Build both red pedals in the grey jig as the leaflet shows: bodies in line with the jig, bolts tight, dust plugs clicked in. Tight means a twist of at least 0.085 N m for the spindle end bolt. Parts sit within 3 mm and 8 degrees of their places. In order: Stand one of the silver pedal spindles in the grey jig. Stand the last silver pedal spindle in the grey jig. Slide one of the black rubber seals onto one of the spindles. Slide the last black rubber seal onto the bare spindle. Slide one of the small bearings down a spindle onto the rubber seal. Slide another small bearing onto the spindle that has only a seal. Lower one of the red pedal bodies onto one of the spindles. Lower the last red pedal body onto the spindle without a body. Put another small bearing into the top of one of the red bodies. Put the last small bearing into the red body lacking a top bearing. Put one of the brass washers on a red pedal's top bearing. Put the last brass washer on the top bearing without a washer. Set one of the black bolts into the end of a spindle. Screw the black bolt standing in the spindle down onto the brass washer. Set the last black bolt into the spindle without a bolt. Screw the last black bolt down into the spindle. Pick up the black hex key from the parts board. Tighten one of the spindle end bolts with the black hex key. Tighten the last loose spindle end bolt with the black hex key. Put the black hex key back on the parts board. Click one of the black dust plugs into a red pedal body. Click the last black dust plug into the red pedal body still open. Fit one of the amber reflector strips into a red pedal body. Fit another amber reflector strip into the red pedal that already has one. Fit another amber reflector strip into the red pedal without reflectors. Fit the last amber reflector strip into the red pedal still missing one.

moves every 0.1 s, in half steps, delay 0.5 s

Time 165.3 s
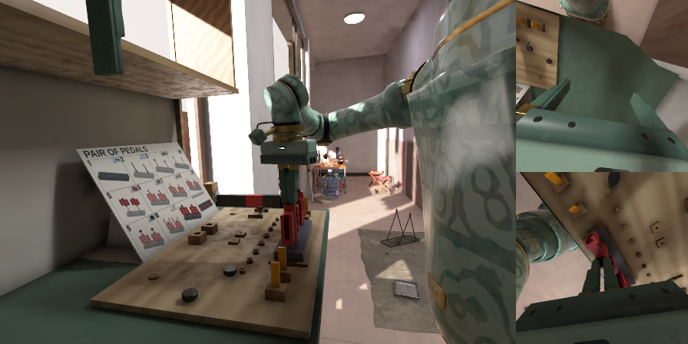C508 R516540395501600502424500565008e548501456 L467489290499600500476500403110e503455229

R502498501500608500500
R500498500502608501500
R500498500502606501500
R501498498499606502500e502482501
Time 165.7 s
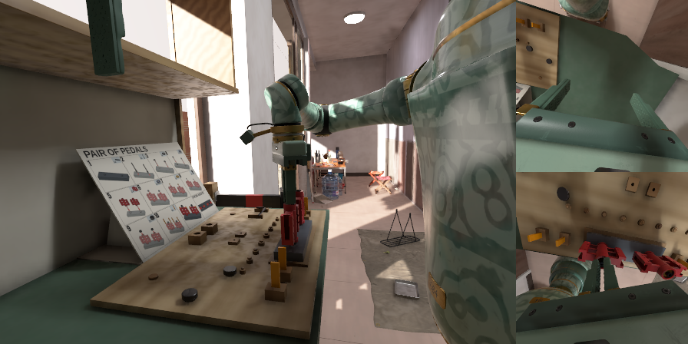C508 R516540395501600502496498600008e548494457 L467489290499600500475500403110e503455229

R500498500499608502500
R500498500500608500500
R501498498500608500500
R501498498500608500500
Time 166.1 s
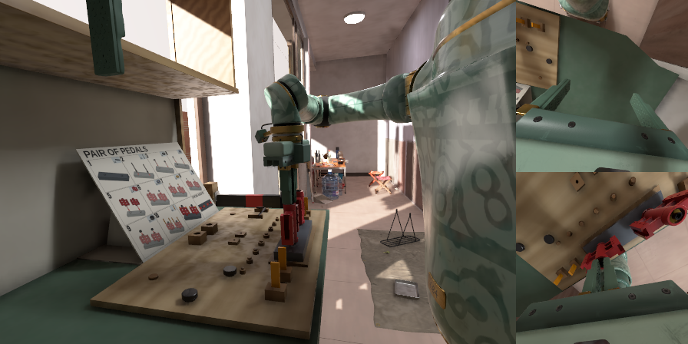C508 R516540395501600502570497572008e548487457 L467489290499600500475500403110e503455229

R502498501499608502500
R502498501499608502500
R500498500500608500500
R500498500500606500500
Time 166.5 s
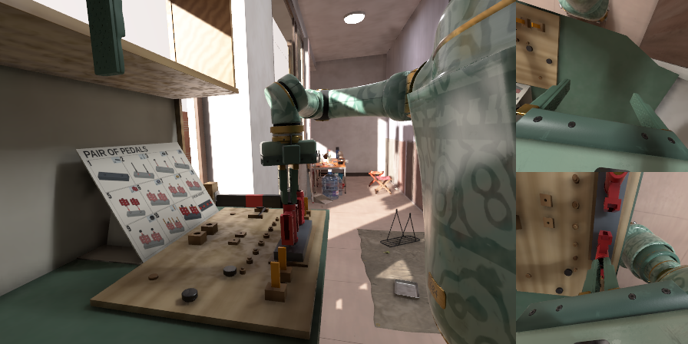C508 R516540395501600502600499499008e549483457 L467489290499600500475500403110e503455229

R500498500500606500500
R502498501499608502500
R500498500499608502500
R501498498500608500500
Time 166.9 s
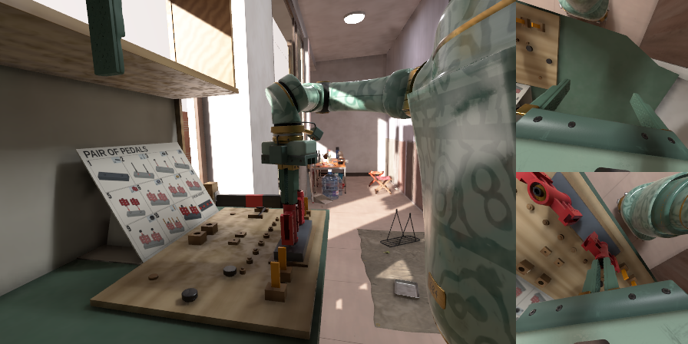C508 R516540395501600501568500426008e549477457 L467489290499600500475500403110e503455229

R501498498500608500500
R500498500501600503500
R502498501501562503500
R502498501500522500500
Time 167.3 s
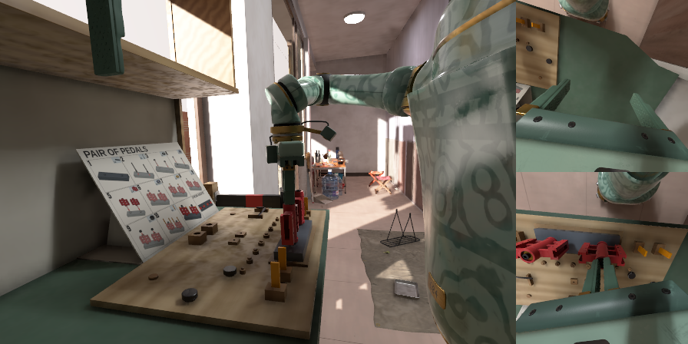C508 R516540395501600501493501400008e549471456 L467489290499600500475500403110e503455229

hold
hold
R501498498500500500508
hold
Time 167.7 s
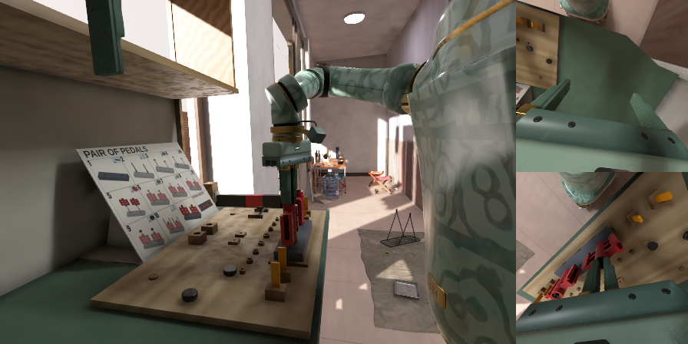C508 R516540395501600502427502432008e549466455 L467489290499600500475500403110e503455229

hold
hold
hold
R502496501
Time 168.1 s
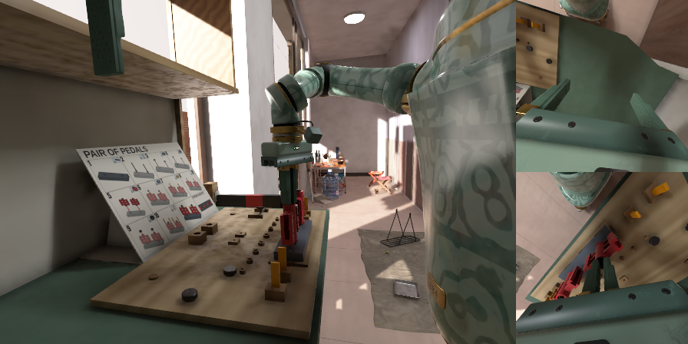C508 R516540395501600502424502435008e549465454 L467489290499600500475500403110e503455229

R502490501
R500486500500498500500
R500486507500494500500
R497488531501484503500
R493492560502470504500
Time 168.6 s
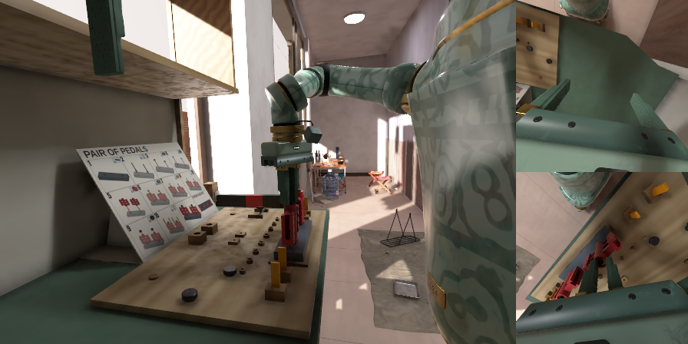C508 R516540395501600502424502435016e549465454 L467489290499600500475500403110e503455229

R493500583502454504500
R492510596504440505500
R491516601507430507500
R491518598509422508500
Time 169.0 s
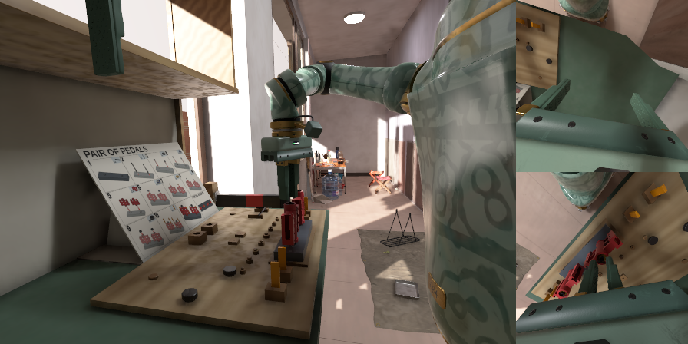C508 R516537396501600502427502432016e550464455 L467489290499600500475500403110e503455229

R491522598510418506500
R490524600512414507500
R490526600515412507500
R491526598517412506500
